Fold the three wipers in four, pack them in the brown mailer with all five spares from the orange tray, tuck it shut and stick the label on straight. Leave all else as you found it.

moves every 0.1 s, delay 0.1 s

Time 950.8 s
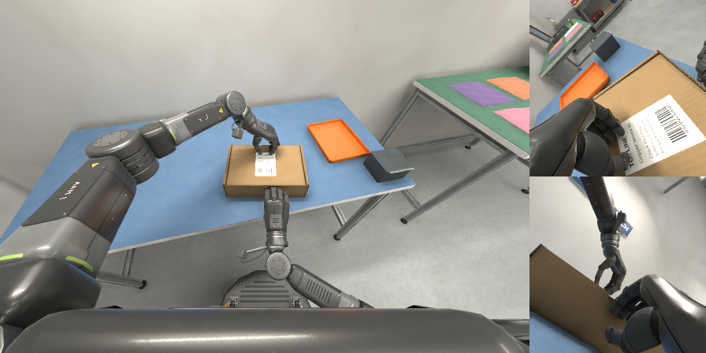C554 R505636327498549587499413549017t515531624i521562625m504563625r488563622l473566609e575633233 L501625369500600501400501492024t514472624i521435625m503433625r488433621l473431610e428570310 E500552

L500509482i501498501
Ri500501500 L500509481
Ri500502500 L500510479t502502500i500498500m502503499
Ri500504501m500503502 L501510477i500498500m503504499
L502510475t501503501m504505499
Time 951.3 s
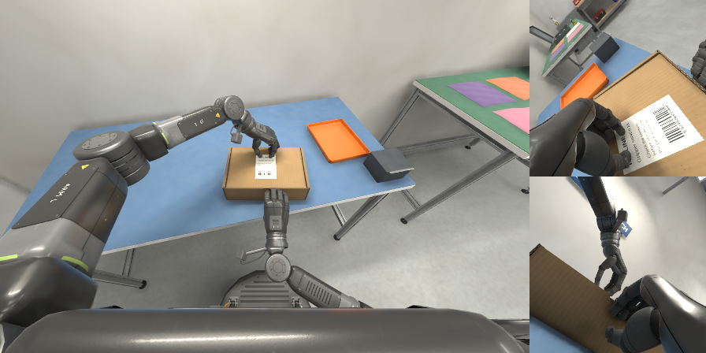C554 R505635325498548588499412548014t515531624i521559624m504559623r488563622l473566609e576633233 L501625365501600503400501490024t516471624i521434626m501430626r488433621l473431610e423570309 E500552

Ri500506502m499506503 L502510473m506507498
Ri500507502 L503511471m506509498
Ri500509502m500508503 L504511469i500501499m507511497
Rm500510504r499502500 L505512467t500503500m508512496
Ri501511503m500511505 L505512465i500501500m510513496
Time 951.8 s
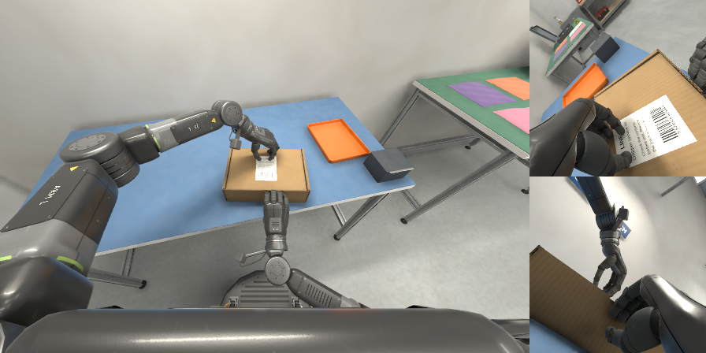C554 R505635324499547588499412547012t515530625i520557624m504557623r488561621l473566609e576632232 L500625362501600506401502487029t516473625i521433625m497424627r487433621l473431610e419570308 E500552

Ri501512503m500513505r499503501 L506513464
Ri501514504m500514506 L507513464t500502500m513522495
R501499501500500500500i501515504m500516506r500505502 L501499501500500500500m514526494
Ri502516504m500517506 Lt499500500m515526493
Ri502516503m500517505r500504502 L500499503499503501500t499498500m512529492
